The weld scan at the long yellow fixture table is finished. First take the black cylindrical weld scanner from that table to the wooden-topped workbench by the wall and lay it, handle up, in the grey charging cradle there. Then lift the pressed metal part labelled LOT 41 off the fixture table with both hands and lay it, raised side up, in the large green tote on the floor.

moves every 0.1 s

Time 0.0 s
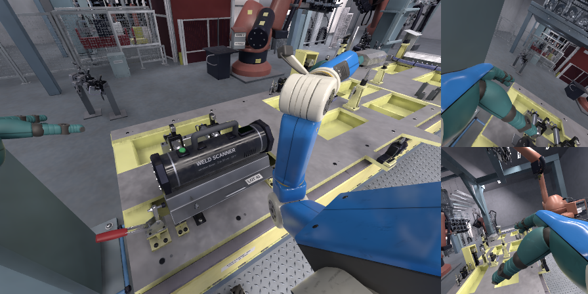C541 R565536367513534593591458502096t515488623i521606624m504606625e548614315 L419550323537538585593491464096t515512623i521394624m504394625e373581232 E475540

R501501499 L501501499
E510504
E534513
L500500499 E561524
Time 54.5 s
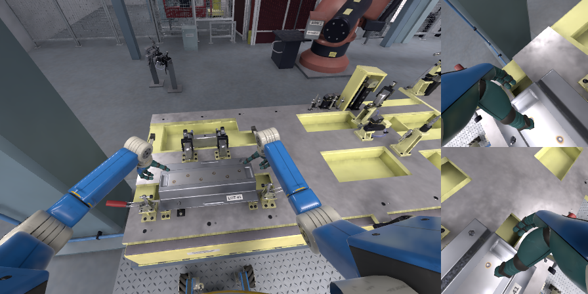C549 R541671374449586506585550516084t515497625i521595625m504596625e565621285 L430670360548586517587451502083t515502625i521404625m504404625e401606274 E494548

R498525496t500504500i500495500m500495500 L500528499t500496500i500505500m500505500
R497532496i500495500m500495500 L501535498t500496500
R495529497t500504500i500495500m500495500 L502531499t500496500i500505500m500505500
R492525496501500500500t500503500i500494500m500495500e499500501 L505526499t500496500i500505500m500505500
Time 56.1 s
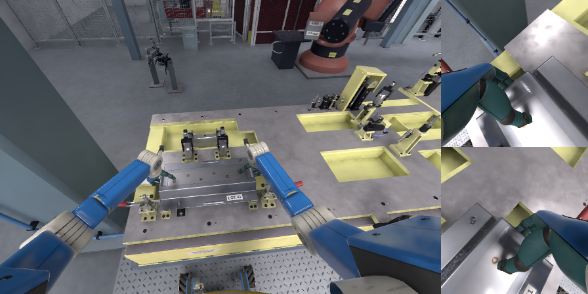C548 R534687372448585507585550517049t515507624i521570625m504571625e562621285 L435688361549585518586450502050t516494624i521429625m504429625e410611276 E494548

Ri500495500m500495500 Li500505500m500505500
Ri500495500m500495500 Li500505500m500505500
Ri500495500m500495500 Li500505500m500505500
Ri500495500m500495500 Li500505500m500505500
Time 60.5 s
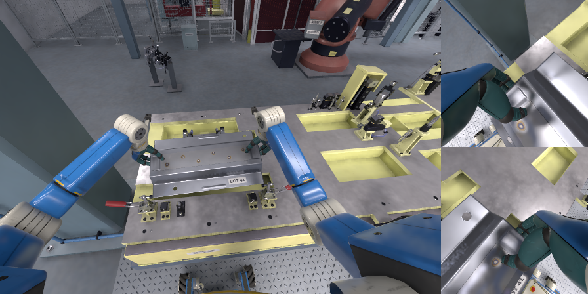C549 R535646370445583506583553517022t513518623i521559623m505553623e568618287 L435647360551584517586448502024t513480624i521439624m504443625e397600275 E494548

B488494498
Lt504478495i499518494m501512495 B483491497
Rt509525494i499487495m500489495 Lt505477494i499518493m501512494 B478488495
B474486494
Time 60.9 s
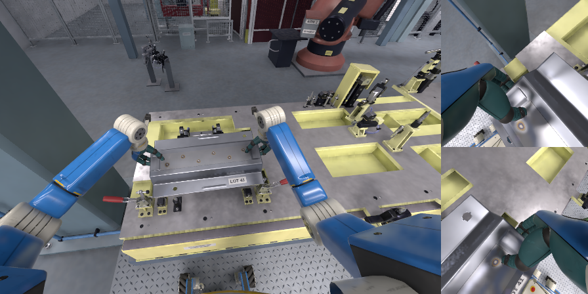C549 R535646370445583506583553517023t513518623i521559623m504553623e568618288 L435647360551584517585448502023t513479623i520439624m504444625e397600276 E494548

B469484493
B464482492
B460480491
B456478490
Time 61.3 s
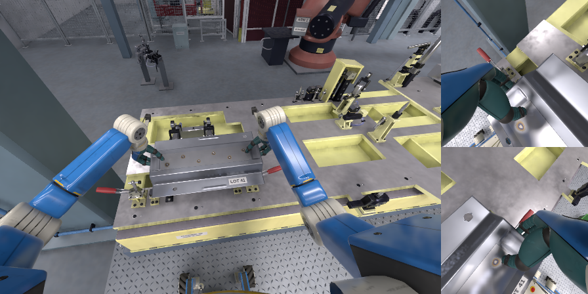C549 R535646370445583505583554517022t513519623i520559623m503552623e567618289 L435646360551584517585448502022t513479623i520439624m504445624e396600277 E494548

B452476490
B449474489
B445472488
Rt511525494i500487496 B442471487
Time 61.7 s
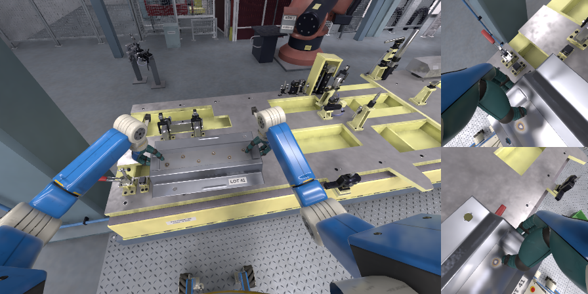C549 R535646370445583505583554517023t513519623i520559623m503553623e566618290 L435647360551584517585448502022t513479623i520439624m504445624e395600277 E494548

B440470487
B438469486
B436468486
B435467486
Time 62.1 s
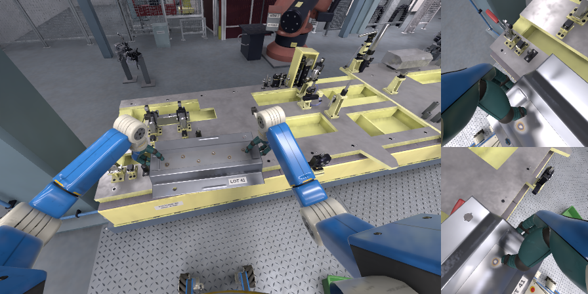C549 R535646370445583505583554518023t513519624i521560624m503553623e566618291 L434646360551584517585448502022t513479623i520439624m504445624e395600278 E494548

B432466485
Lt505477494i501519493m501510496 B432466485
B430466484
B431466485
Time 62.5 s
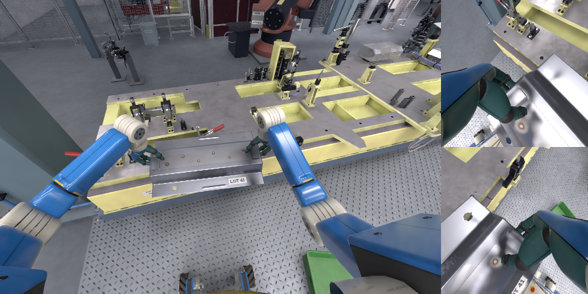C549 R535646371445583505583554518023t514519624i521560624m503553624e565618291 L434646360551584517585448502022t514479623i523439624m505445625e394600278 E494548

B432466485
B433466485
B433466485
B434467486
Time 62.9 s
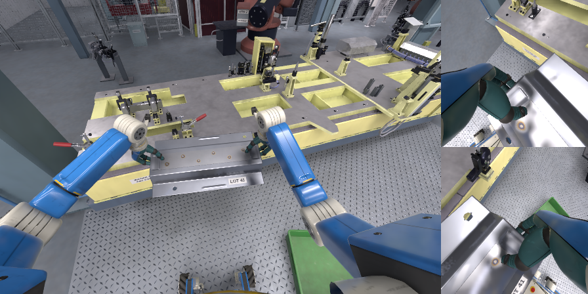C549 R535646371445583505583554518023t514519624i521560624m503553624e565618291 L434646360551584517585448503022t514479623i523439624m505445625e394600278 E494548

Rt511525494m502488494 B435468486
B437469486
B440470486
B443471487
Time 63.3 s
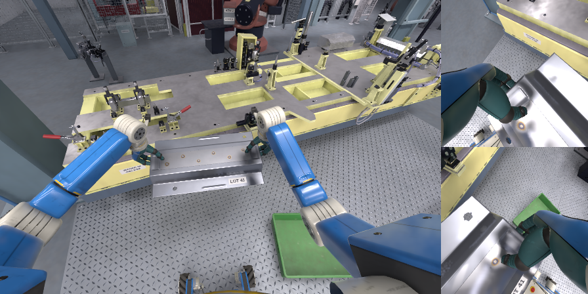C549 R535646371445583506583554518023t514519624i521560624m503553624e565618291 L434646360551584517585448503022t514479623i523439624m505445625e394600278 E494548

B446473488
R496497500 B449474489
B453476490
B457478490
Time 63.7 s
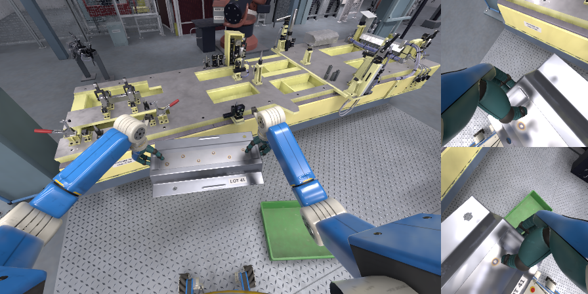C549 R535646371445583506582554518023t514519624i521560624m503553624e566618290 L434646360551584517585448503022t514479623i523439624m505445625e395600278 E494548

B460480491
B464482492
B470484493
B475487494
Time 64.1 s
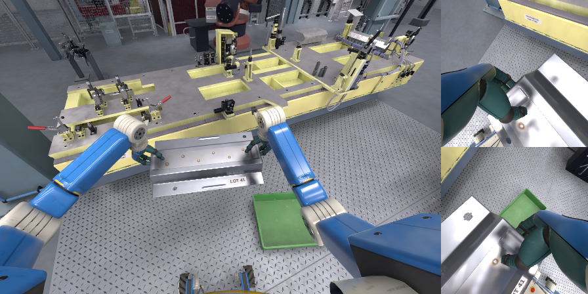C549 R535646371445583506583554518023t514518624i521560624m503553624e566618290 L434646360551584517585448503022t514479623i523439624m505445625e395600277 E494548

B479490496
B483492497
B488494497
Rt512526493m502488493 B494497498
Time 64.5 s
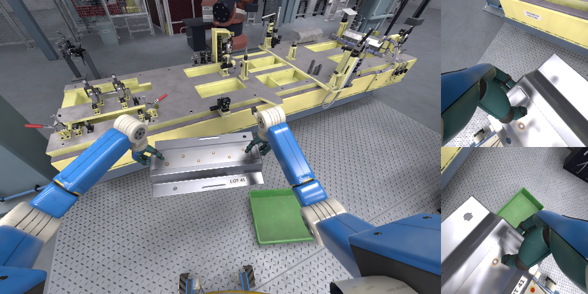C549 R535646371445583506583554518023t514519624i521560624m503552624e567618288 L434646360551584517585448503022t514479623i523439624m505445625e396600276 E494548

hold
hold
Lt504476494i497518493
hold
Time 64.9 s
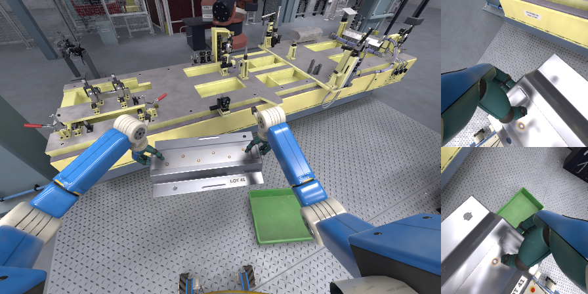C549 R535646371445583505583554518022t515519623i521560624m504552623e568618287 L434647360551584517585448503022t514479623i522439624m505445625e397600275 E494548

hold
hold
hold
hold
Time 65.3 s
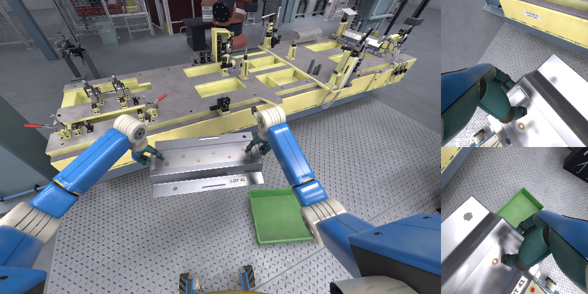C549 R535646371445583505582554518022t515519623i521560624m504552623e568618288 L434646360551584517585448502022t514479623i522439624m505445625e397600275 E494548

hold
B500497500
B501491500
B501483500
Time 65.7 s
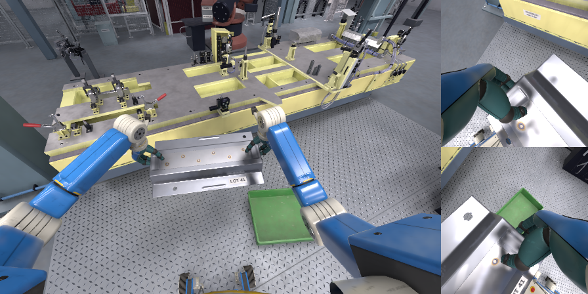C549 R536645371445583505583553518022t515519623i521560624m504552623e569618288 L435647360552584517585447502022t514479623i522439624m505445625e398600276 E494548

B502475499
B502468499
B503462499
B503456499
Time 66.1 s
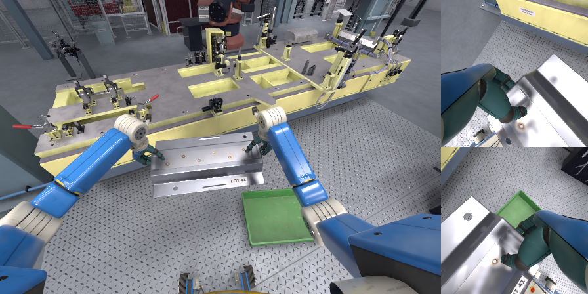C549 R536646371445583505583553518022t515519623i521560624m504552623e567618287 L436646360551584517585447502022t514479623i522439624m505445625e396600275 E494548

B504450499
B504445499
B504440498
B505435498
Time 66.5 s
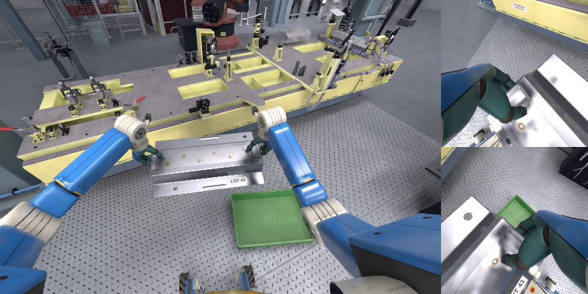C549 R536646371445583505583553518022t515519623i521560624m504552623e567618287 L436646360552584517585447502022t514479623i522439624m505445625e395600275 E494548

B505432498
B505429498
B505428498
Lt506476494 B506426498
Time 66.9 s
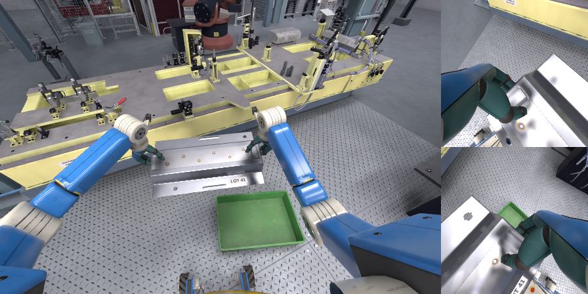C549 R535646371445583505582554518022t515519623i521560624m504552623e565618287 L435646360551584517585448502022t514479623i522439624m505445625e394600275 E494548

B505426498
B505426498
B505428498
B506428498
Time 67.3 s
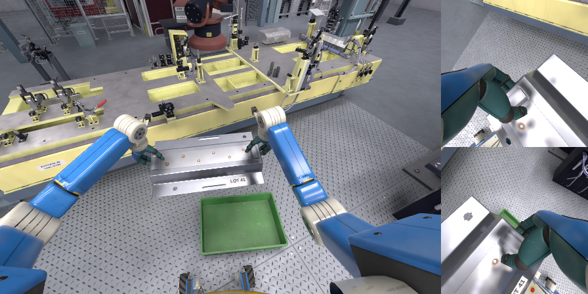C549 R535646371445583505582554518022t515519623i521560624m504552622e564618287 L434646360551584517585448502022t514479623i522439624m505445625e393600274 E494548

B505430498
B505435499
B504439499
B504443498
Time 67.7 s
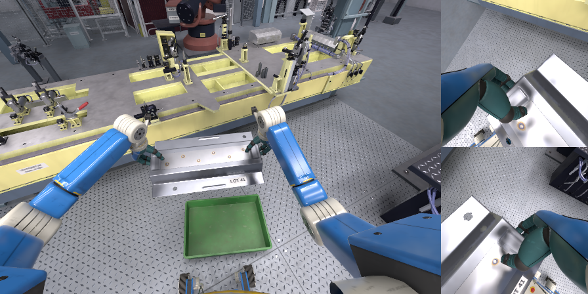C549 R535646371445583505582554518022t515519623i521560624m504552622e564618287 L434646360551584517585448502022t514479623i522439624m505445625e393600274 E494548

B504448498
B504453499
B503460499
Rt512526493i498486495 B502467499
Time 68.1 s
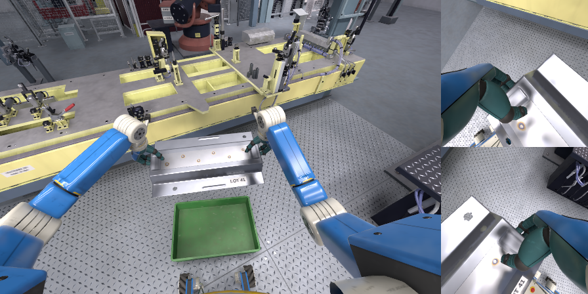C549 R534646371444583505582554518022t515519623i521560624m504552622e565618287 L434646360551584517585448502022t514479623i522439624m505445625e394600274 E494548

B502473499
B502480500
Ri500487496 B501487500
hold
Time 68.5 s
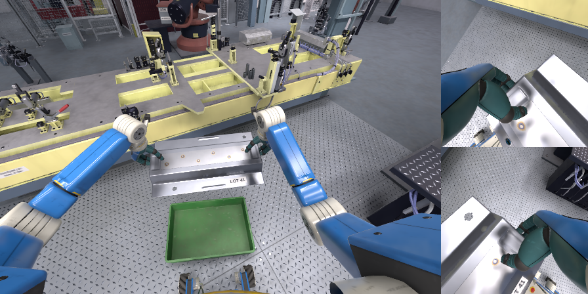C549 R534646371444583505582554518022t515519623i520560624m504552622e566618287 L433646360551584517585448502022t514479623i522439624m505445625e395600275 E494548

hold
hold
hold
hold
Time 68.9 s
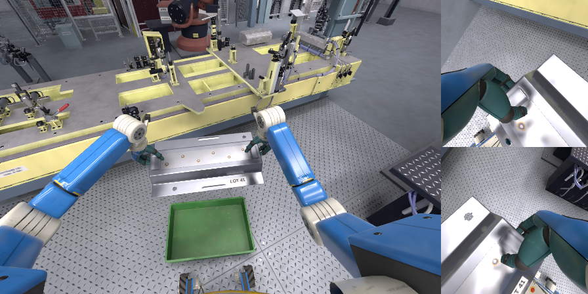C549 R535646371445583505583553518022t515519623i521561624m504552622e568618288 L434646360551584517585447502022t514479623i522439624m505445625e397600275 E494548

hold
hold
R498499498 L505497498
R497501498e495501505 L504500498e504502507
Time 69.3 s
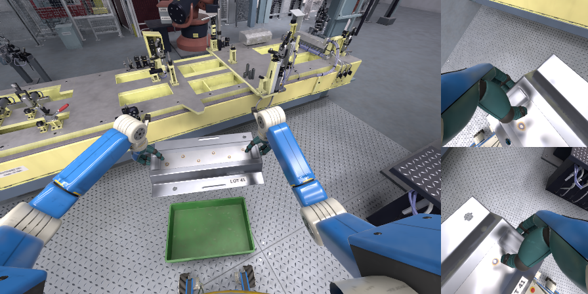C549 R535646371445583505582554518023t515519623i521561624m504552622e568618287 L434647360551584517585448502022t514479623i522439624m505445625e397600275 E494548

R497505498e495506506 L504504498m499509496e504507507
R497509498e496510506 L504508499e504511507
R497512499e496512506 L505511499e504513507
R497515498e495515506 L505514499e504516507
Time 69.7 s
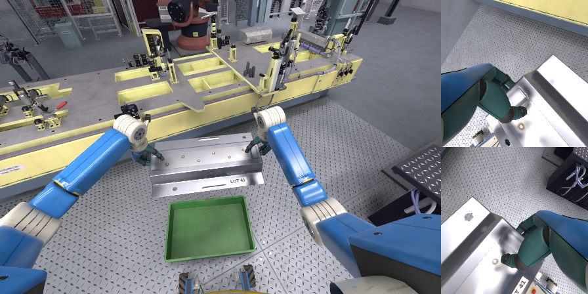C549 R535646371445583505583553518022t515519623i521561624m504552622e568618287 L434647360551584517585448502022t514479623i521439624m503445625e397600275 E494548

R497518498e495518505 L505517499e505519507
R497521498e495520504 L504520499e505521506
R497524499e495520504 L504523499e506522506
R497524498e495520504 L504522498e505521506
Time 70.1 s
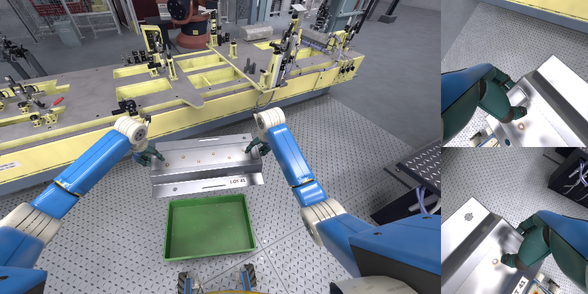C549 R535647371445583505583554518023t515519623i521561624m504552622e568617287 L434648360551584517585448502022t514479623i521439624m503445625e397599275 E494548

R497520498e496519505 L505519498e504520506
R497517498e496519506 L505516498e504519507
R497518499e495519506 L505517499e504520507
R497520499e495520505 L504519499e505521507
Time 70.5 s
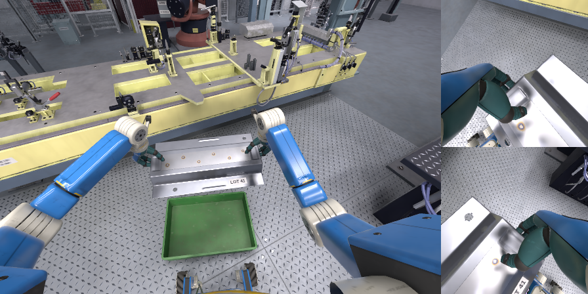C549 R535648371445583505582554518023t515519623i521561624m504552622e568617287 L434648360551584517585448502022t514479623i521439624m503445625e397599275 E494548

R497518499e495519506 L504518499e504520507
R497518498e496519505 L504517498e504520507
R497517498e496519506 L504516498e504519507
R497519498i499485495m501490495e495520505 L505518498e505521507
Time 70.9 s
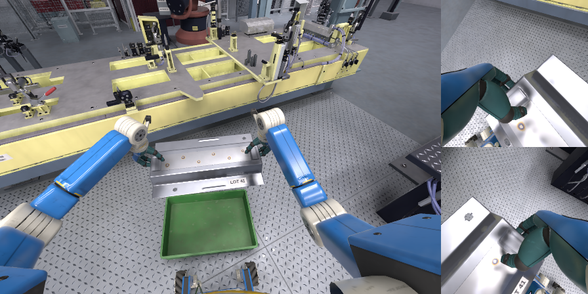C549 R535648371445583505583554518023t515519623i521561624m504552622e568617287 L434648360551584517585448502022t514479623i521439624m503445625e397599275 E494548

R497518499e495520506 L505518499e505520507
R497520499e495520505 L505519499e505521507
R497519499e496519505 L504518499e504520507
R497519499e495519505 L504517499t505476494m501508497e504520507
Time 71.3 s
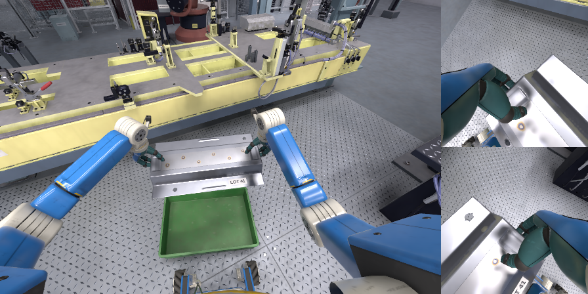C549 R535648371445583505582554518022t515519623i520561624m503552622e568617287 L434648360551584517585448502022t514479623i521439624m503445625e397599275 E494548

R497517499e495519506 L504516499e504519507
R497519499e495520505 L504518499e504520506
R497520499e496520505 L505519499e504521506
R497519499e496520505 L505519499e504521506
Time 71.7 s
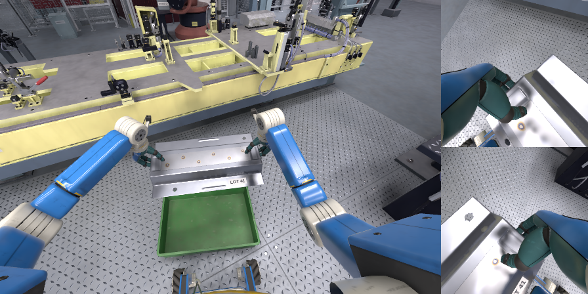C549 R535648371445583505582554518022t515519623i520561624m503552622e568617287 L434648360551584517585448502022t514478623i521439624m504444625e397599275 E494548

R497519499e496520505 L505519499e504521506
R497519499e495520505 L504518498e504521506
R497519498e495520505 L504517498e504520506
R497517499e496519505 L504516499e504519507
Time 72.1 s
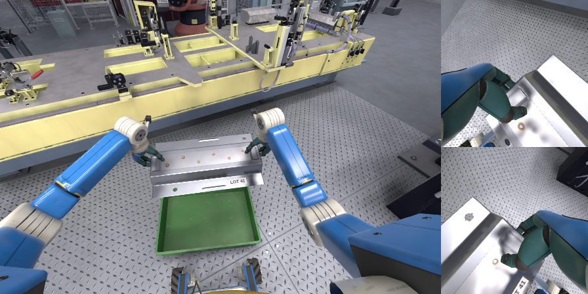C549 R535648371445583505582554518022t515519623i520561624m503552622e568617287 L434648360551584517585448502022t514478623i521439624m504444625e397599275 E494548

R497518499e496519505 L505517499e504520507
R497520499e495520505 L505519499e504521506
R497520499e495520505 L504518499e504521506
R497519499e495520505 L504518499e504520506
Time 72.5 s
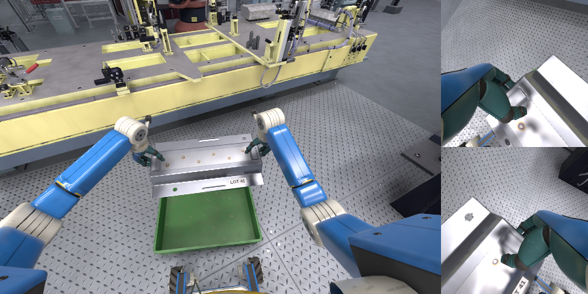C549 R535648371445583505582554518022t515519623i520561624m503552622e568617287 L434648360551584517585448502022t514478623i521439624m504444625e397599275 E494548

R497519499e496519505 L504518499e504520506
R497517499e496518506 L505517499e504519506
R497517499e496518506 L504516499m501510496e504519506
R497517499e495519506 L505516499e504519507
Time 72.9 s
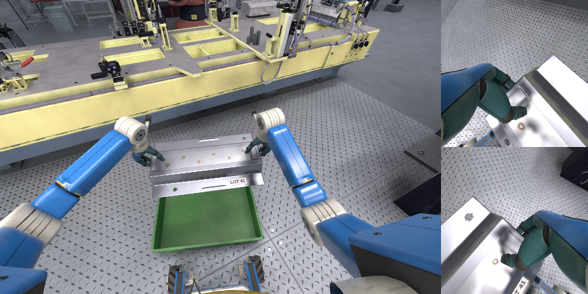C549 R535648371445583505582554518022t515519623i520561624m503552622e568617287 L434648360551584517585448502022t514478623i522439624m504445625e397599275 E494548

R497518499e495520505 L504517499e504520506
R497520499t510526493i500486495e495520505 L504519499e504521506
R497519499e495519505 L504518499e504520506
R497518499e496519505 L504517499e504519506
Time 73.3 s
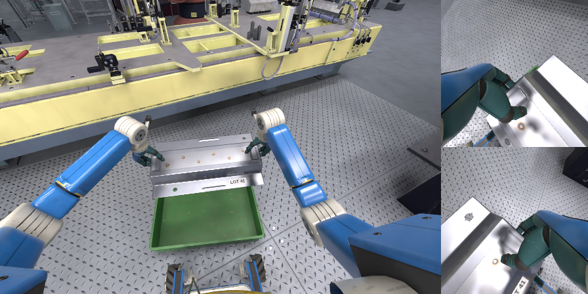C549 R535648371445583505582554518022t515519623i520560624m503552622e568617287 L434648360551584517585448502022t514478623i522439624m504445625e397599275 E494548

R497518499e496519506 L505517500e504519507
R497519500e496520506 L504517500e504520507
R497517500e495519506 L504516500e503520507
R497514500e495519507 L504513499e503519507
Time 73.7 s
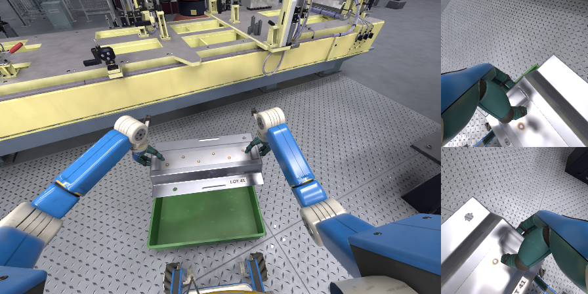C549 R535647371445583505582554518022t515519623i520561624m503552622e568617288 L434648360551584517585448502022t514478623i522439624m504445625e397599276 E494548

R497510499e496515507 L504509499e503515507
R497506499e496510506 L504505499e503510506
R497503499e496504505 L504501500e504504506
L504499500
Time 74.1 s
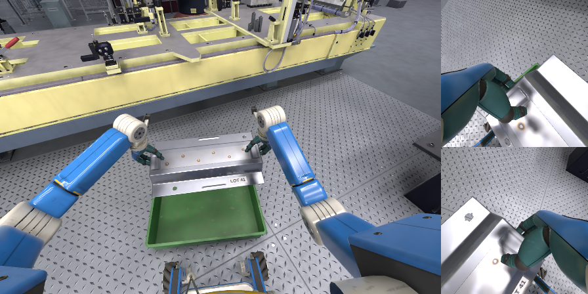C549 R535646371445583505582554518022t515519623i520561624m503552622e568618288 L434646360551584517585448502022t514478623i522439624m504445625e397600276 E494548

L504497500
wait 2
R497498499 L504497500
R497501499e496502505 L504500500e504502506
R497507500e496507505 L504505499e504508506
